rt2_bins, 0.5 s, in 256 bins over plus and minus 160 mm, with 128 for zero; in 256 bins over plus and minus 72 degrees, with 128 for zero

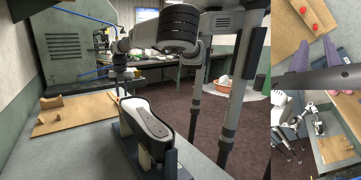R 579 -19 108, 0 0 -100, -100 -2 0, 27. Base. Camera 527 656 366, -3 -94 -34, -100 4 -3

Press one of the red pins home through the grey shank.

0 130 121 106 129 128 127 192 128 128 128
